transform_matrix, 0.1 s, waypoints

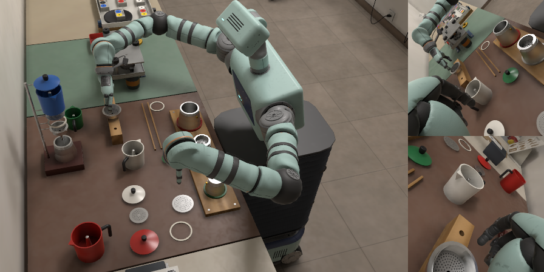R 595 -166 106, -1 0 -100, 18 98 0, 42, tips 13 2 98, 12 76 100, 5 36 62. L 473 328 257, 0 0 -100, -8 100 0, 52, tips 13 5 104, 12 -84 105, 5 -37 62. Base. Camera 655 1101 1177, -23 -67 -70, -96 28 4
right matrix: -0.983 0.181 -0.007 0.595 0.181 0.983 0.000 -0.166 0.007 -0.001 -1.000 0.106; gripper: 0.042; thumb: 0.013 0.002 0.098; index: 0.012 0.076 0.100; middle: 0.005 0.036 0.062
left matrix: -0.997 -0.080 0.004 0.473 -0.080 0.997 0.003 0.328 -0.004 0.003 -1.000 0.257; gripper: 0.052; thumb: 0.013 0.005 0.104; index: 0.012 -0.084 0.105; middle: 0.005 -0.037 0.062
base: 0.000 0.000 0.000

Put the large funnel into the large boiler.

right matrix: -0.985 0.174 0.001 0.595 0.174 0.985 0.002 -0.165 0.000 0.002 -1.000 0.089; gripper: 0.041; index: 0.013 0.076 0.099
left matrix: -0.997 -0.076 0.004 0.473 -0.076 0.997 0.003 0.327 -0.004 0.002 -1.000 0.257; thumb: 0.012 0.005 0.104; index: 0.013 -0.084 0.105
